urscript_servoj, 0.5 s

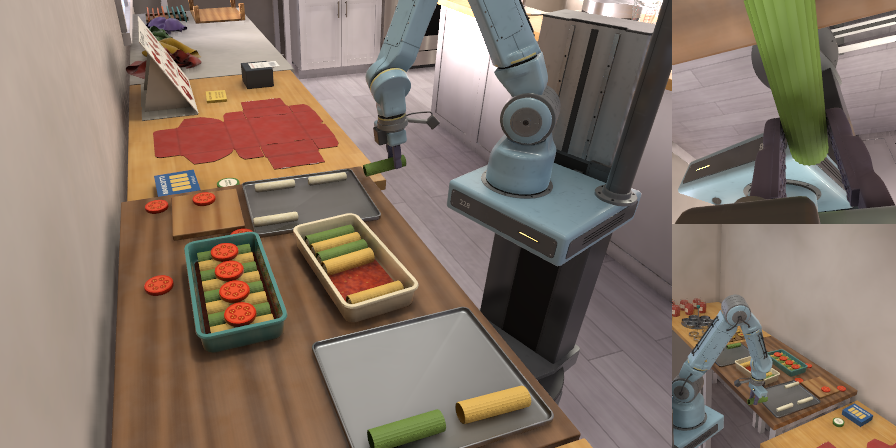R joints 64 24 33 139 -29 36 -2, 302 -170 72, -11 11 -99, -37 -93 -7, 29. Torso joints 555. Camera 1093 632 616, -51 -67 -54, -79 61 0
servoj([1.1113, 0.4117, 0.5709, 2.4326, -0.5141, 0.6260, -0.0326])
rq_move(154)
set_torso([0.555])

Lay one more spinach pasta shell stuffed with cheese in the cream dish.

servoj([1.0788, 0.5692, 0.4903, 2.1252, -0.6682, 1.1787, -0.2935])
rq_move(158)
